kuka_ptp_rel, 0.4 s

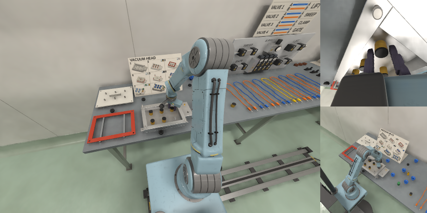R joints 11 30 13 118 -21 38 43, 500 -9 41, 0 0 -100, -69 -73 0, 33. Torso joints 499. Base. Camera 17 168 624, 65 -14 -75, -21 -98 0

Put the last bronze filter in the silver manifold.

PTP_REL {A1 8.18, A2 -4.70, A3 1.96, A4 -2.06, A5 -0.27, A6 8.00, A7 -10.43}
